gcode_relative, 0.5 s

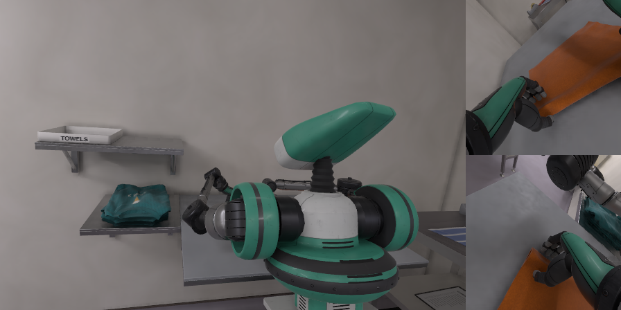R 414 94 844, -1 -11 -99, 0 99 -11, 44, tips 15 17 124, 21 76 126, 4 76 126, -13 77 122, -28 79 109. L 631 89 846, 0 -12 -99, 0 99 -12, 44, tips 15 -18 124, 21 -76 125, 4 -76 125, -13 -77 122, -27 -79 109. Base. Camera -509 410 1354, 95 -24 -19, -22 -97 9

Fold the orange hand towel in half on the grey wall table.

T1 G91 G1 X0.5 Y-0.2 Z-2.4 A0.0 B0.0 C0.0 S44.1
T2 G91 G1 X-0.2 Y-0.4 Z-1.9 A0.0 B0.0 C0.0 S43.3
